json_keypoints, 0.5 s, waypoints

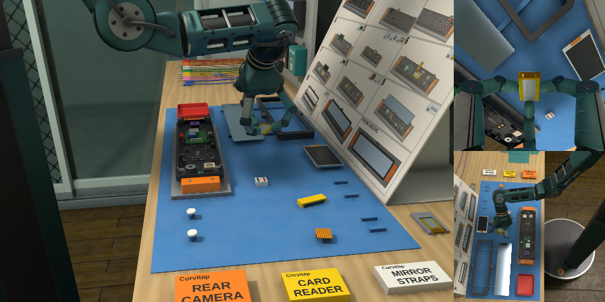R 338 335 56, 5 5 -100, 78 -63 1, 36, tips 0 -28 137, 24 14 137, -20 12 135. Base. Camera 594 -423 370, -37 83 -41, 92 40 -2
{"arm": {"points": [331.7, 329.8, 175.8, 316.3, 352.7, 55.7, 359.5, 317.7, 56.3], "thumb": [0.0, -27.7, 136.8], "index": [23.6, 13.6, 136.5], "middle": [-20.3, 11.7, 135.3]}, "base": [0.0, 0.0, 0.000]}

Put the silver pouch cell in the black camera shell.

{"arm": {"points": [290.9, 288.7, 175.0, 300.0, 327.5, 60.0, 339.7, 320.8, 68.2], "thumb": [0.0, -22.7, 133.8], "index": [17.6, 8.6, 133.5], "middle": [-18.2, 10.7, 134.3]}, "base": [-0.1, 0.0, 0.000]}
